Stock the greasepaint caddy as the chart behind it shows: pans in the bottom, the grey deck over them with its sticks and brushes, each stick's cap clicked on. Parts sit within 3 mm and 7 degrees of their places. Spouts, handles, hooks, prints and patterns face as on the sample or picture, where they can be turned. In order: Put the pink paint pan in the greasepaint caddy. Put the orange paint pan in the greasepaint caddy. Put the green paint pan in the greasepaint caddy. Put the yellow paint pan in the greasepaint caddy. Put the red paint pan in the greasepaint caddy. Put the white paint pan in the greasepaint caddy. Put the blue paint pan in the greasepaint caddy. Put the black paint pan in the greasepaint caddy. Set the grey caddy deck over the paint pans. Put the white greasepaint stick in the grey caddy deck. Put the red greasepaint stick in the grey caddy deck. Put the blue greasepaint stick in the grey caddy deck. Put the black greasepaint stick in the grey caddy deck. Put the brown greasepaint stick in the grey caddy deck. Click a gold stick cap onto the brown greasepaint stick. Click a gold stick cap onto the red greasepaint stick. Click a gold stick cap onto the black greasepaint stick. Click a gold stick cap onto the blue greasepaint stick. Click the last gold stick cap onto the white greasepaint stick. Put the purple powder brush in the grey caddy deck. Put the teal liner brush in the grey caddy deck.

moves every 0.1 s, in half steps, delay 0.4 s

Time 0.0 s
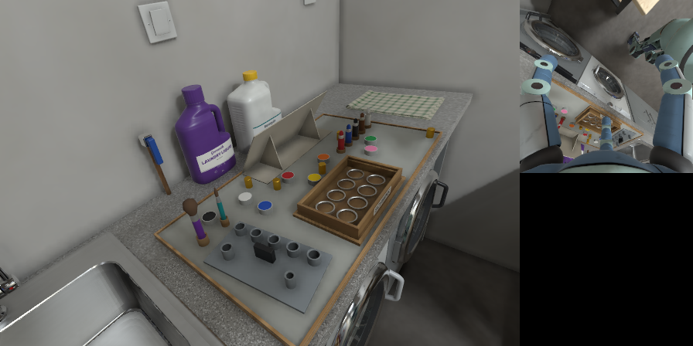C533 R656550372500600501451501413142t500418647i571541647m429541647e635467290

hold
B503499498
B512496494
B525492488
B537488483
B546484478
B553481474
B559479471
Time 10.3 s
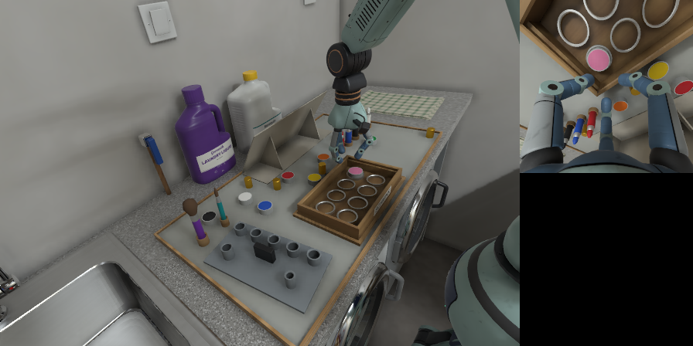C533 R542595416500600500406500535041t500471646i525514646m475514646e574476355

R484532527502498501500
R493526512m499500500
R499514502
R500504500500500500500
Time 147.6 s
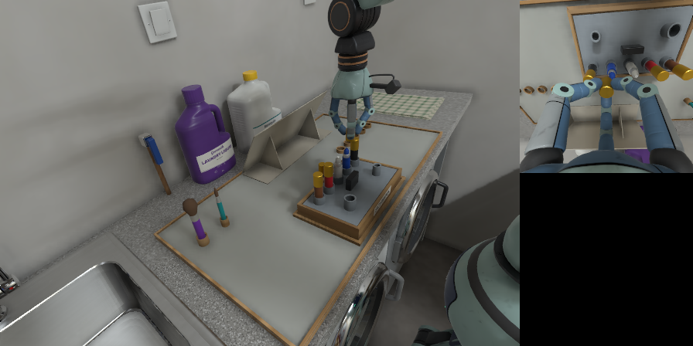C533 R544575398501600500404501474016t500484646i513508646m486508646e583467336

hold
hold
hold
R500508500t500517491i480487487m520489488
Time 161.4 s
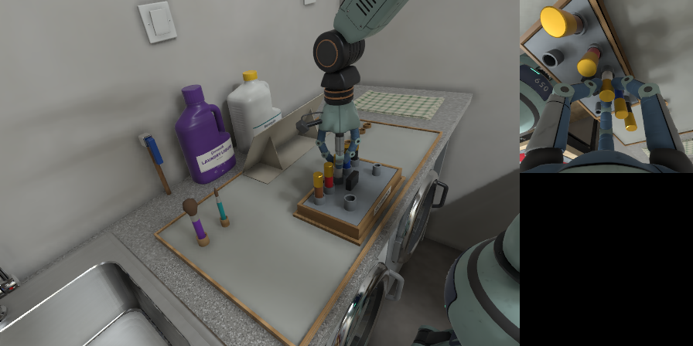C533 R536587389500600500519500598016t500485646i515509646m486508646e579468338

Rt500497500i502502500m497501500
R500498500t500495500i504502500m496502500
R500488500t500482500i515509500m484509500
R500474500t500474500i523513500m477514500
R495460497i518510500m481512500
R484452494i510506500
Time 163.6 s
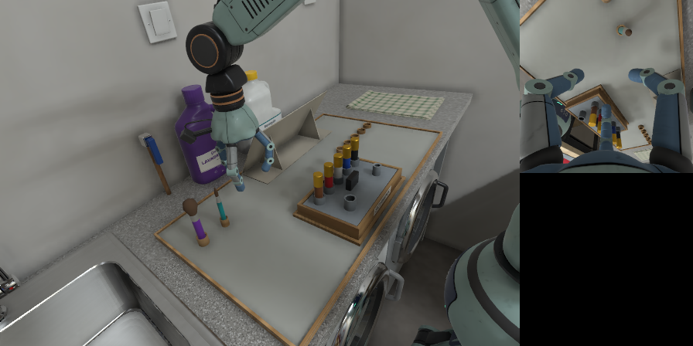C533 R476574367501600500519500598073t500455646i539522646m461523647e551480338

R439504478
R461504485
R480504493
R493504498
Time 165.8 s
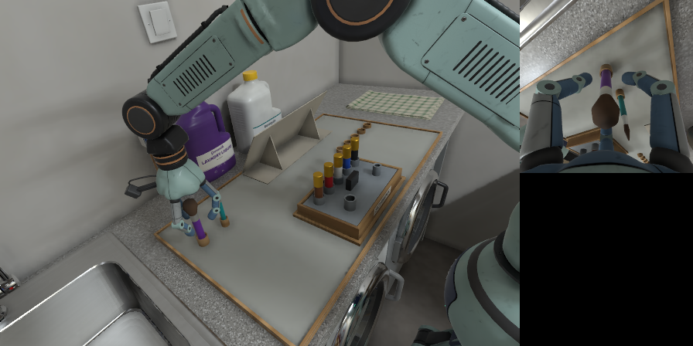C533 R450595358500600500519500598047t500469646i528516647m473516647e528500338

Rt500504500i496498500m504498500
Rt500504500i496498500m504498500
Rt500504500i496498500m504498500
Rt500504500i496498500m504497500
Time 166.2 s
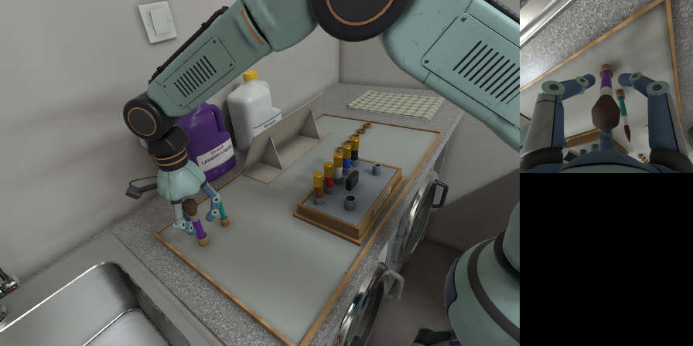C533 R450595358500600500519500598038t500474646i524514647m477513647e529500338

Rt500504500i496497500m504497500
Rt500504500i496497500m504497500
Rt500504500i496497500m505498500
Rt500504500i496498500m505498500
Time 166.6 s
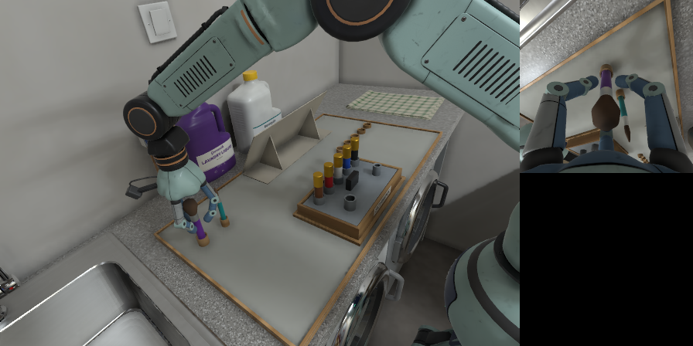C533 R450595358500600500519500598026t500480646i519511647m482510647e529500338

Rt500504500i495498500m505498500
Rt500504500i495498500m505497500
Rt500502499i496498498m504498498
R500500500t500505497i492495495m508495495
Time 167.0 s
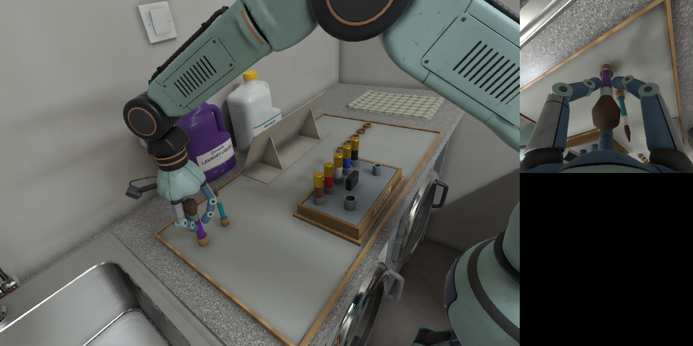C533 R450595358500600500519500598016t500485647i514508647m487508647e529500338

R500488500t500508495i489493492m511493492
R500470500i489494494
R504454501m510495494
R515444500
R544444503
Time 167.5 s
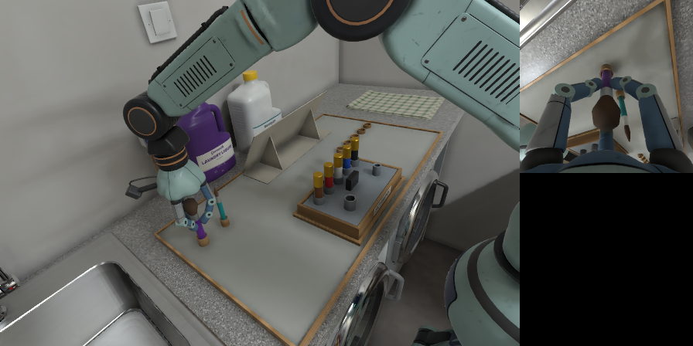C533 R450593358500600500519500598013t500485646i513507646m488507646e529499338

R576448506
R597462507
R607472506
R609480506
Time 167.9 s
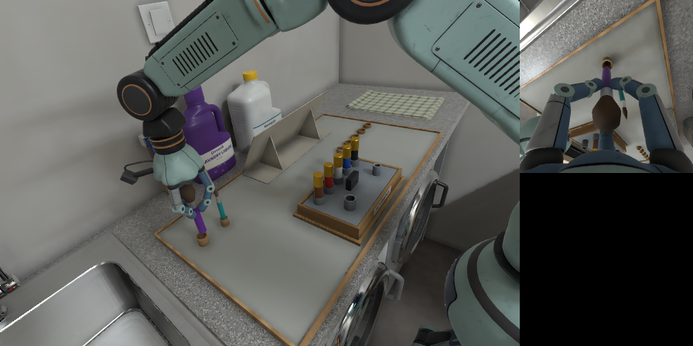C533 R457581358500600500519500598013t500486646i513507646m488507646e535492337

R609484508
R609488508
R612492509
R613494509
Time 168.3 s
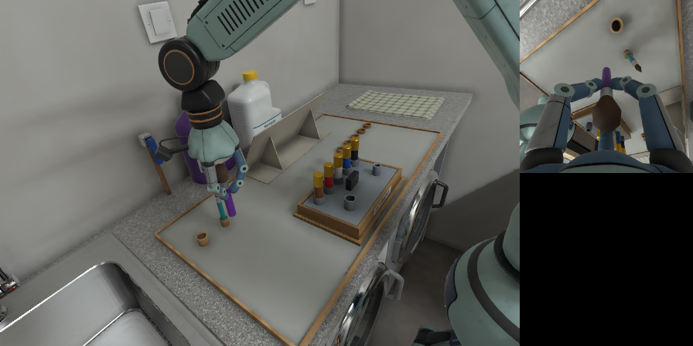C533 R479576360499600500519500598013t500486646i513507646m488507646e553478335

R613496507
R609496508
R609498508
R605500507
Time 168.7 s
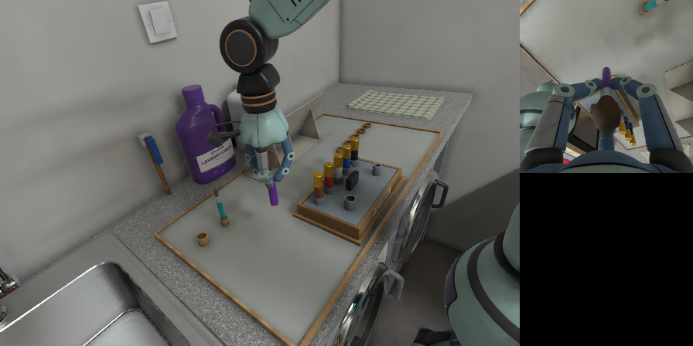C533 R501574361499600500519500598013t500486646i513507646m488507646e571469332

R597504507
R571512505
R546518503
R521514503
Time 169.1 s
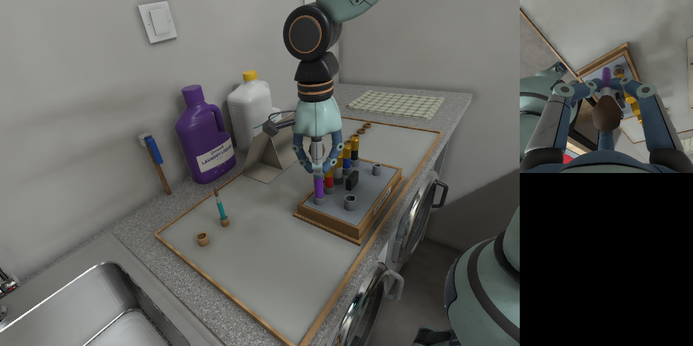C533 R527574363499600500519500598013t500486646i513507646m488507646e588465325

R505506503
hold
hold
hold
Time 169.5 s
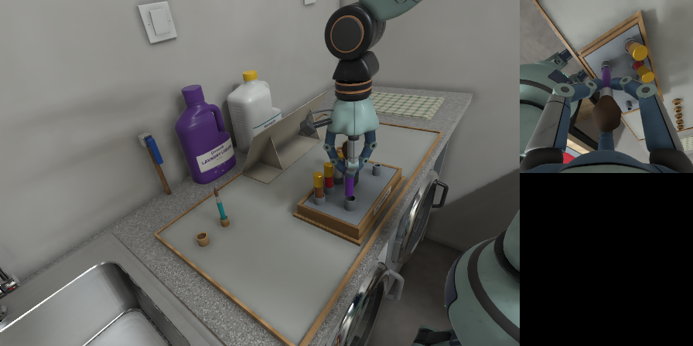C533 R536577364500600500519500598013t500486646i513507646m488507646e593464322

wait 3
R500508498
R501516498
R500524498
R500532500
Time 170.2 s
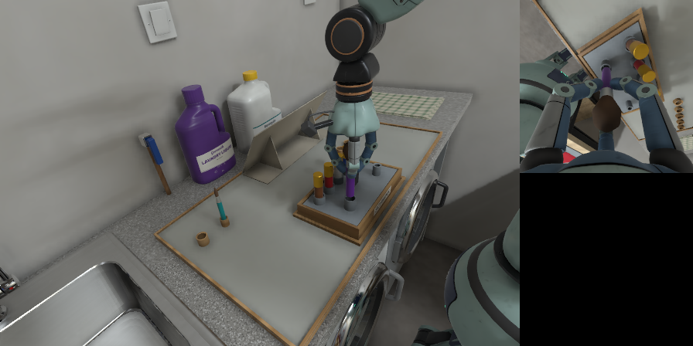C533 R535577364500600500519500598013t500486646i513507646m488507646e593464322

R500534500
R500530500t500507497i490493494
R500518500
hold
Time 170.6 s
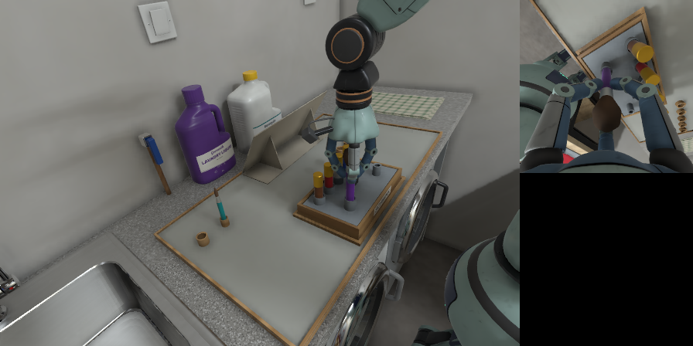C533 R536583363500600500519500598013t500486646i513507646m488507646e590464324

hold
Rt500506498i492495496m507496497
R500502500t500502499i497498499m502499499
Rt500499500i501501500m499501500
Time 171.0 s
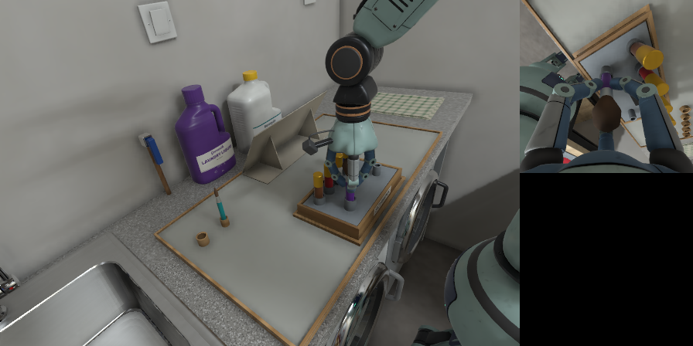C533 R535586364500600500519500598013t500485646i513507646m488507646e588465326

R500498498t500497500i503502500m497502500
R500488498t500495500i504502500m496502500
R500472500t500483500i514509500m485509500
R500448502t500485500i513508500
R500430500t500490500m490506500
R496426501
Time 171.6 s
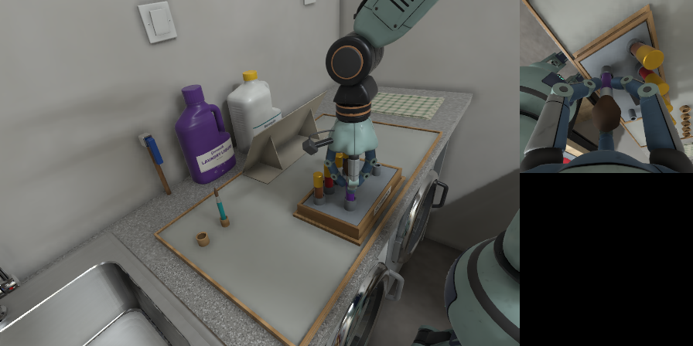C533 R535584363500600500519500598022t500481646i517509646m484509646e588465325

R486430501i501501500
R462448505
R436470508
R416490509
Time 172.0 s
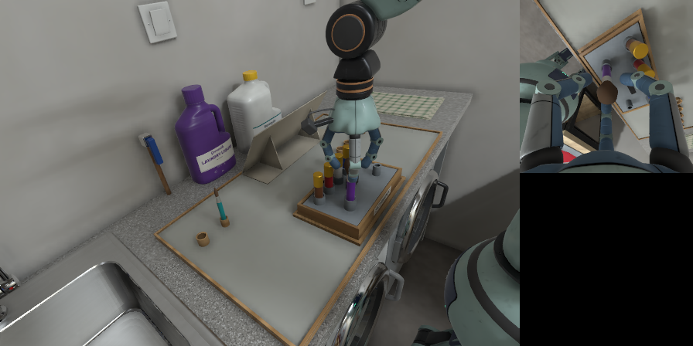C533 R535572363500600500519500598049t500468646i528516646m472516646e596464320

R402498510
R398502511
R398504511
R397506509
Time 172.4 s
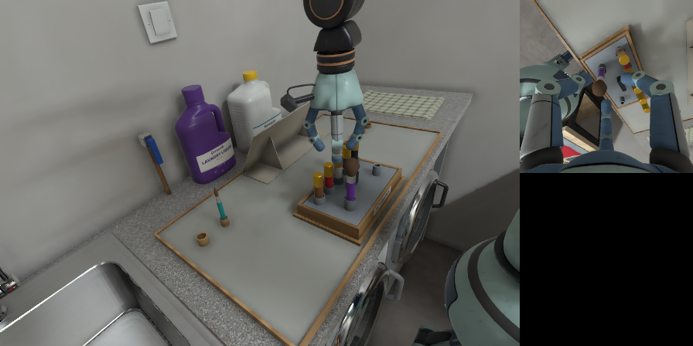C533 R520564365500600500519500598049t500467646i528516646m472516646e590464324

R395510510
R396512512
R400514511
R402518510
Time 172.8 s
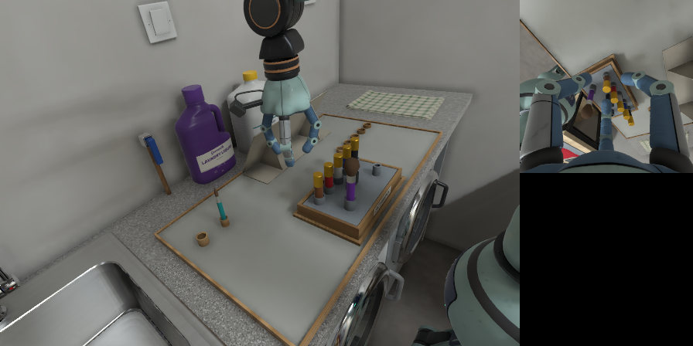C533 R501564367501600500519500598049t500467646i528516646m472516646e573469332

R403524510
R412534510
R426542508
R452544506
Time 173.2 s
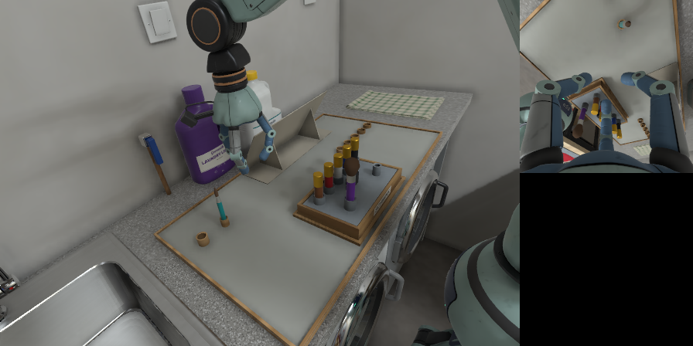C533 R478567369501600500519500598049t500467646i528516646m472516646e555478338

R478540503
R494524501
R500510500
hold
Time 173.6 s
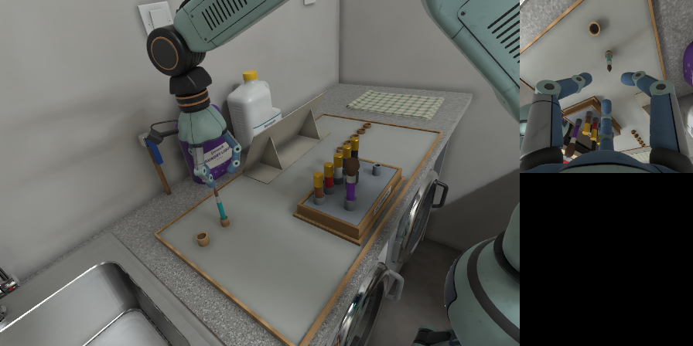C533 R462577371501600500519500598049t500467646i528516646m472516646e540489341

R500500500
hold
hold
hold
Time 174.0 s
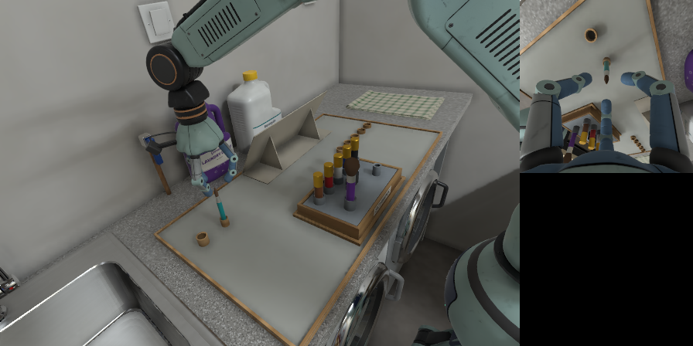C533 R462579371500600500519500598049t500467646i528516646m472516646e539490342

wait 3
R500510500t500504500i496498500m504498500
R500522500
R500536500t500504500i496498500m504498500
R500544502t500504500i496498500m504498500
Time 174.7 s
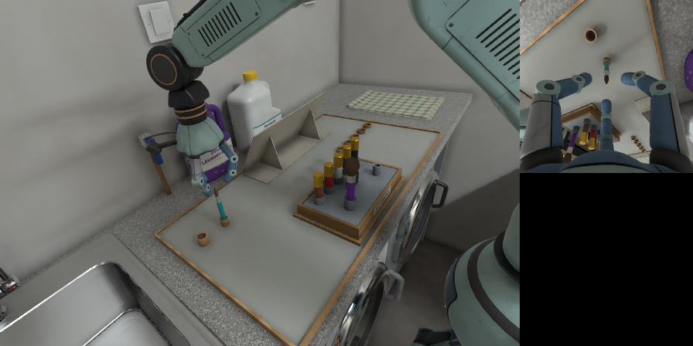C533 R462579371500600500519500598049t500468646i528516646m472516646e539490342

R500548502t500504500i496498500m504498500
R500548500t500504500i496498500m504498500
R500538498t500504500i496498500m504498500
R500526500t500504500i496498500m504498500
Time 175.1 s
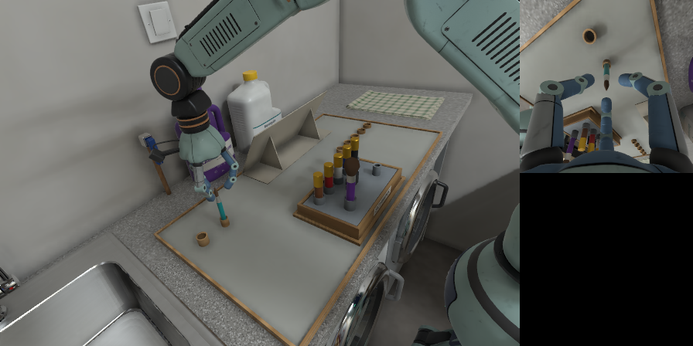C533 R462587371500600500519500598038t500473646i523514646m477514646e538492342

R500512500t500504500i496498500m504498500
R500504500t500504500i496497500m504497500
Rt500504500i496497500m504497500
Rt500504500i496497500m504497500
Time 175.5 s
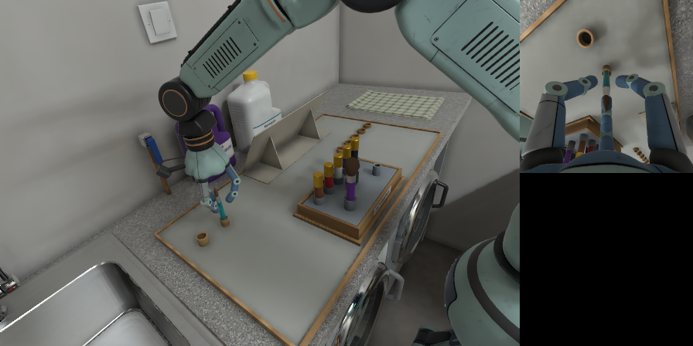C533 R462594371500600500519500598029t500478646i519512646m481512646e535494343

Rt500504500i496498500m504498500
Rt500504500i496498500m504498500
Rt500504500i496498500m504498500
Rt500504500i496497500m504497500
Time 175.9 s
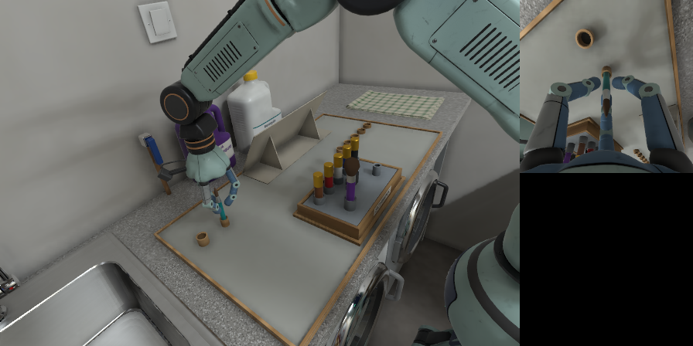C533 R462595371500600500519500598018t500483646i515509646m485508646e535495343

Rt500504500i496497500m504497500
Rt500502499i497498498m503498498
R500498500t500505497i492496495m507496495
R500488500t500508495i489494492m511494492
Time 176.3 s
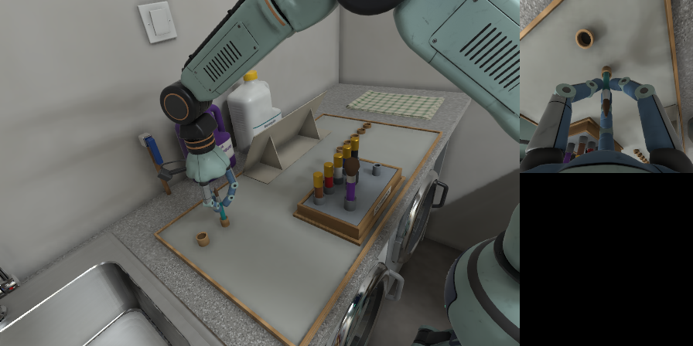C533 R462595371500600500519500598009t500487647i511506648m489506647e535494343

R500472500m510494494
R502456500i490494494
R504444501
R517428504
R535418508
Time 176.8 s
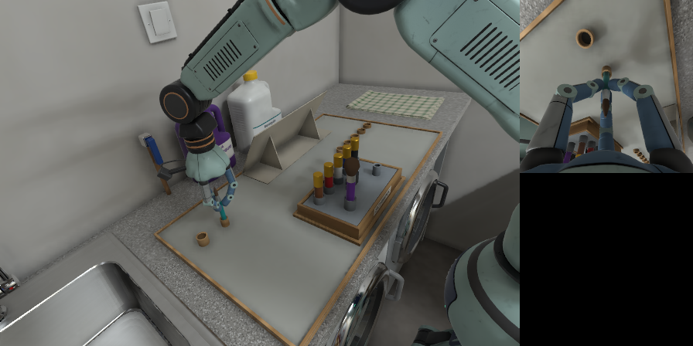C533 R462592371500600500519500598007t500488646i510506646m490505646e536493343

R557422513
R576432516
R589446519
R596460521
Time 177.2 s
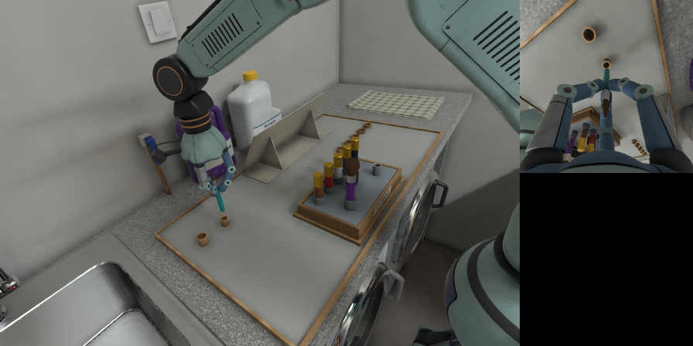C533 R466577372500600500519500598007t500488646i510506646m490505646e543487341

R600470520
R602478520
R604484521
R605488523
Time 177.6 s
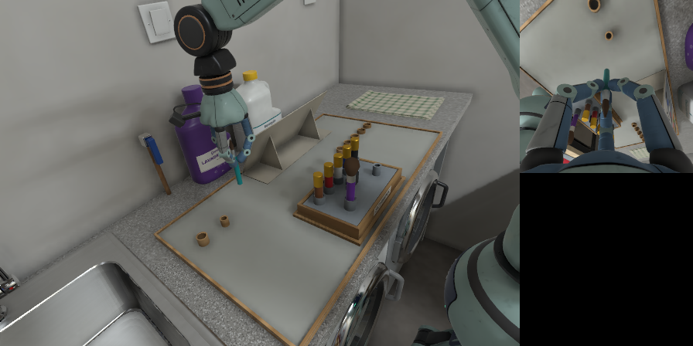C533 R484565376499600500519500598007t500488646i510506646m490505646e559476339

R605492523
R602496522
R602498522
R605500523
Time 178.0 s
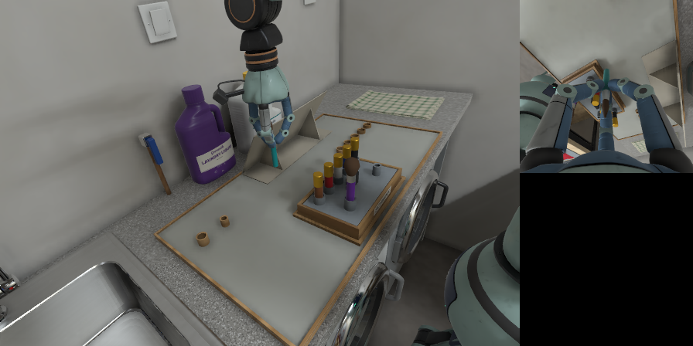C533 R504561380499600500519500598007t500488646i510506646m490505646e575469334

R602506522
R604512521500500498500
R602520522
R596530521
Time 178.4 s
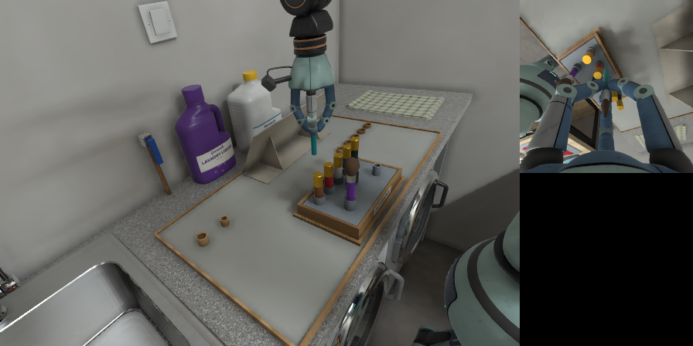C533 R529560385499600500519500598007t500488646i510506646m490505646e587465328

R581544519
R565556515
R540556511
R517546504
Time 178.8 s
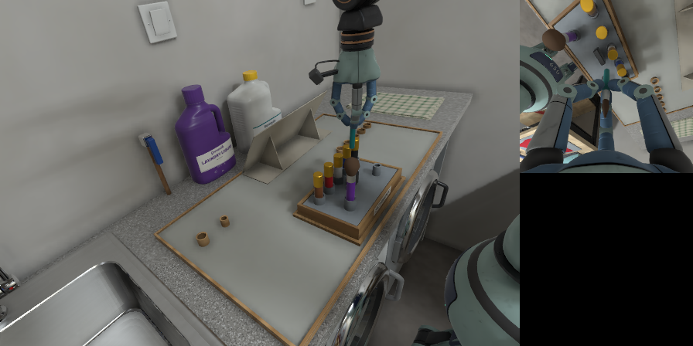C533 R551564390499600500519500598007t500488646i510506646m490505646e592464323

R504528501
R500512500
hold
hold
